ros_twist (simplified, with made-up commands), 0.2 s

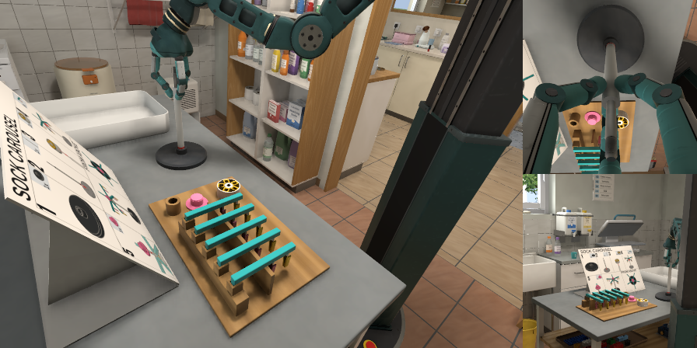R 621 -19 198, 0 1 -100, -99 -15 0, 12, tips 0 -13 152, 13 7 153, -14 8 153. Base. Camera 378 701 449, -1 -83 -56, -99 -5 9

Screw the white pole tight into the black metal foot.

twist: {linear: {x: -0.002, y: -0.003, z: 0.000}, angular: {x: -0.03, y: 0.03, z: -0.06}}
gripper: {position: 0.013}
thumb: {thumb_x: 0.000, thumb_y: -0.041, thumb_z: 0.015}
index: {index_x: 0.056, index_y: 0.031, index_z: 0.026}
middle: {middle_x: -0.055, middle_y: 0.030, middle_z: 0.025}
cmd_vel: {linear: {x: 0.000, y: 0.000}, angular: {z: 0.00}}
